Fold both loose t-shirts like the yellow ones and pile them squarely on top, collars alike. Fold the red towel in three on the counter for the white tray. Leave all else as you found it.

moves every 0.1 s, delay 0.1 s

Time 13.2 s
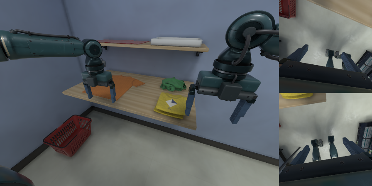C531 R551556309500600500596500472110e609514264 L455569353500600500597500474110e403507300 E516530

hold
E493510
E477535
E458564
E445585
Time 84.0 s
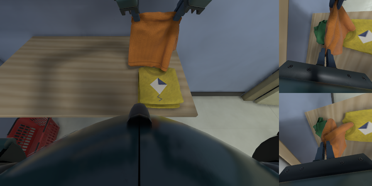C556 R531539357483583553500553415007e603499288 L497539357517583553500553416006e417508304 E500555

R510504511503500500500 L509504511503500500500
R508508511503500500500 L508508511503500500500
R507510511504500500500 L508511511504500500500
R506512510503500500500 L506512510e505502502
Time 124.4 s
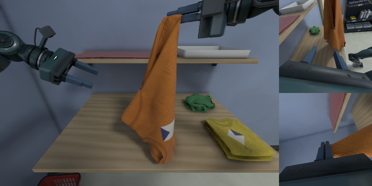C529 R518488338420510560508600494002e619517270 L460534337587547517500535406057e377546273 E500528

R482475501 L490518499496502493503
R483477501 L491517499496502494500
R485480501 L492515499496502494500
R488485501 L494512499497502495500
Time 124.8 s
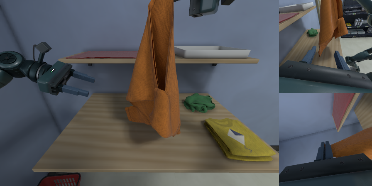C529 R511477339421510560508600494002e612509274 L456541337592538511500529404060e375551269 E500528

R492490500 L496509500498501497500
R496495500
L500502500
hold
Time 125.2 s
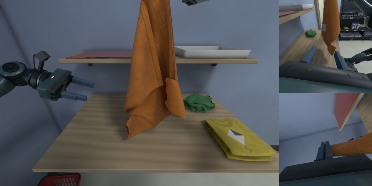C529 R507473339421510560508600494002e608506276 L454545337594533509500526403060e375554267 E500528

hold
hold
hold
hold
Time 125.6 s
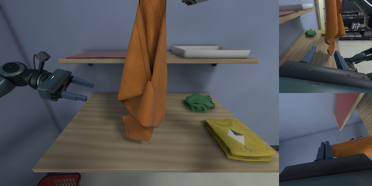C529 R507473339421510560508600494002e608506276 L454545337594533509500526403060e375554267 E500528

hold
hold
hold
hold
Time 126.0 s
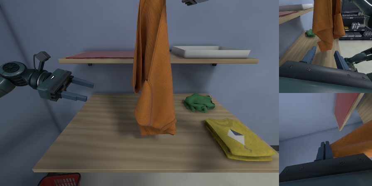C529 R507473339421510560508600494002e608506276 L454545337594533509500526403060e375554267 E500528

hold
hold
hold
hold
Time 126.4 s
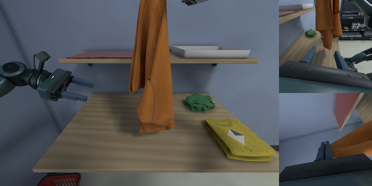C529 R507473339421510560508600494002e608506276 L454545337594533509500526403060e375554267 E500528

hold
hold
hold
hold
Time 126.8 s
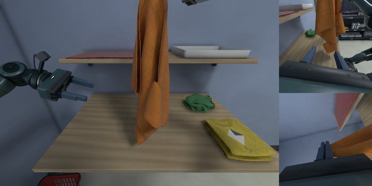C529 R507473339421510560508600494002e608506276 L454545337594533509500526403060e375554267 E500528

hold
hold
hold
hold
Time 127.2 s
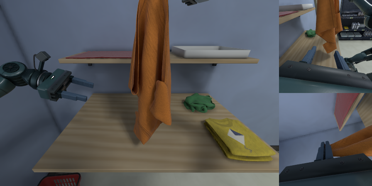C529 R507473339421510560508600494002e608506276 L454545337594533509500526403060e375554267 E500528

hold
hold
hold
hold
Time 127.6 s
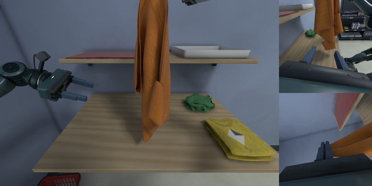C529 R507473339421510560508600494002e608506276 L454545337594533509500526403060e375554267 E500528

hold
hold
hold
hold
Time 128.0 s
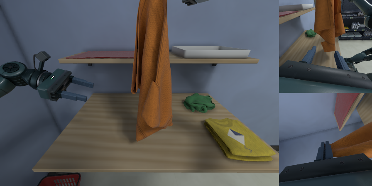C529 R507473339421510560508600494002e608506276 L454545337594533509500526403060e375554267 E500528

hold
hold
hold
hold
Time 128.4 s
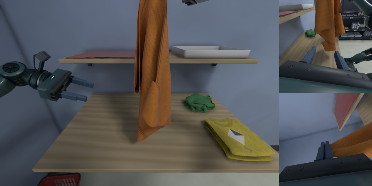C529 R507473339421510560508600494002e608506276 L454545337594533509500526403060e375554267 E500528

hold
hold
hold
hold
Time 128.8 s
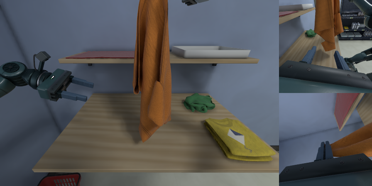C529 R507473339421510560508600494002e608506276 L454545337594533509500526403060e375554267 E500528

hold
hold
hold
hold
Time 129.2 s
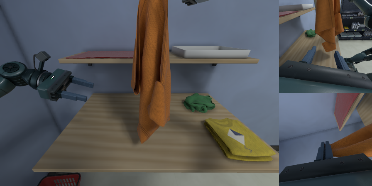C529 R507473339421510560508600494002e608506276 L454545337594533509500526403060e375554267 E500528

hold
hold
hold
hold
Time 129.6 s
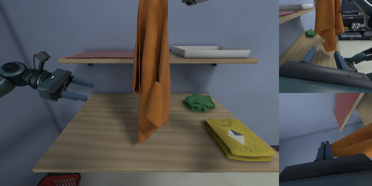C529 R507473339421510560508600494002e608506276 L454545337594533509500526403060e375554267 E500528

hold
hold
hold
hold
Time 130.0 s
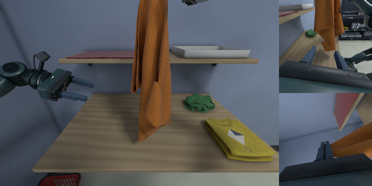C529 R507473339421510560508600494002e608506276 L454545337594533509500526403060e375554267 E500528

hold
hold
hold
hold
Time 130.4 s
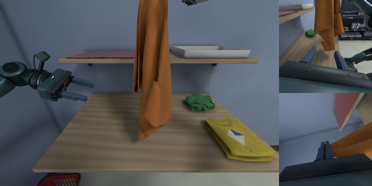C529 R507473339421510560508600494002e608506276 L454545337594533509500526403060e375554267 E500528

hold
hold
hold
hold
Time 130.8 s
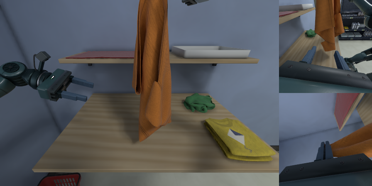C529 R507473339421510560508600494002e608506276 L454545337594533509500526403060e375554267 E500528

hold
hold
hold
hold
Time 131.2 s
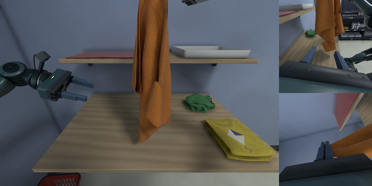C529 R507473339421510560508600494002e608506276 L454545337594533509500526403060e375554267 E500528

hold
hold
hold
R500500500500501500500 L501499499500499499500
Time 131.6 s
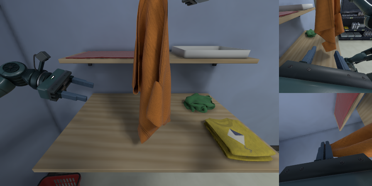C529 R507473339421510560508600494002e608506276 L454545337594533509500526403060e375554267 E500528

R501500501499503500500 L502499499500498498497
R501500501498505499500 L503498498499496497500
R501500502498507499500 L504498498499495496500
R501499503498509499500e495485490 L506497497498494495500
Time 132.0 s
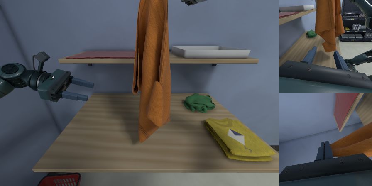C529 R507473339423511563508599492002e607504275 L455545336594531512503526403057e374554266 E500528

R501499503498510499500 L506498497498494495500e494498488
R501499503498511498500 L506497497499494494500
R502500503498511498500 L506497497499493494497
R502500503497510499500 L507497497498493494500
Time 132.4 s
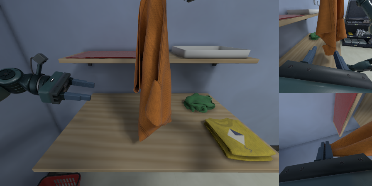C529 R507473341433515573509599488002e605498271 L457543335595524519514523404057e372553261 E500528

R501500503497510499500 L507497497498493495500
R501500504497510499500 L507497497499493495500
R501500504498511498500 L506497497499493494497
R502500504498511498500 L507497497498493494500
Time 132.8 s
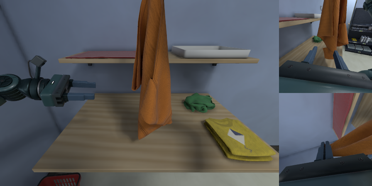C529 R508473342445519581508598483002e601493269 L460542334594517529526519405054e370553257 E500528

R502500503497510499500 L506497497498493494500
R502500503497510499500 L507498497499493494500
R501500504497511498500 L507497497499493494497
R501500504497511498500 L506497497498494495500
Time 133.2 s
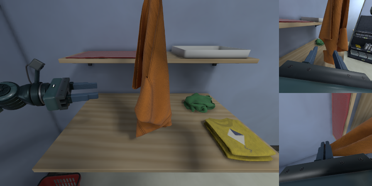C529 R509473344459523588507597478002e596488268 L463541333592509539537514408051e369553253 E500528

R501500503497510499500 L506497497498494495500
R502500503498510499500e484489495 L507498498499493495500
R502500503498510499500 L507497497499493494497
R501500503497510499500 L506497497498493494500
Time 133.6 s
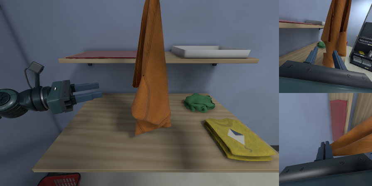C529 R509473345473527592505596473002e589483267 L466540332588503548547509412048e368552251 E500528

R501500504497510498500 L506497497498493494500
R501500504498510498500 L507497497499494495500
R501500503498508499500 L506497497499495496500
R501500502498506500500 L504497497499497496500
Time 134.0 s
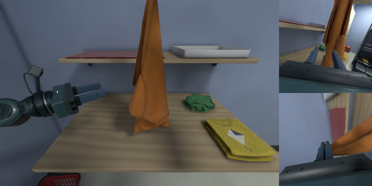C529 R510473347488531594503595469002e581479266 L469539331583497556556503417045e368548250 E500528

R501500501499504500500 L502499498499497497500
L501501500
R500500500500501499500
hold
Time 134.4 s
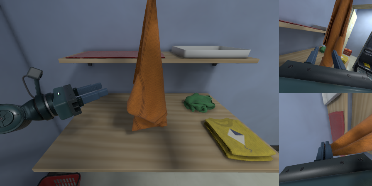C529 R510473347494533594501594467002e578478266 L470538330580494560560500420045e367542250 E500528

hold
hold
hold
hold
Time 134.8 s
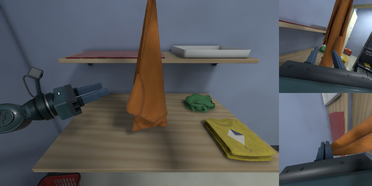C529 R510473347495533594502594467002e578478266 L470538330580495560560500420045e367542250 E500528

hold
hold
hold
hold
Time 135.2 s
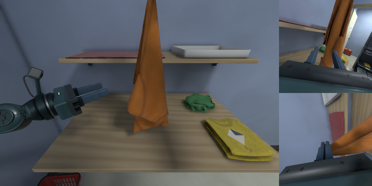C529 R510473347495533594502594467002e578478266 L470538330580495560560500420045e367542250 E500528

hold
hold
hold
hold
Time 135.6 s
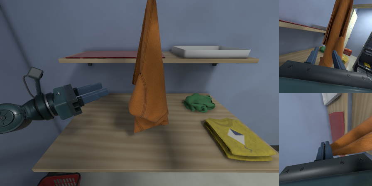C529 R510473347495533594502594467002e578478266 L470538330580495560560500420045e367542250 E500528

hold
hold
hold
hold
hold
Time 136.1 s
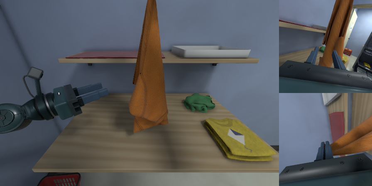C529 R510473347495533594502594467002e578478266 L470538330580495560560500420045e367542250 E500528

hold
hold
hold
hold
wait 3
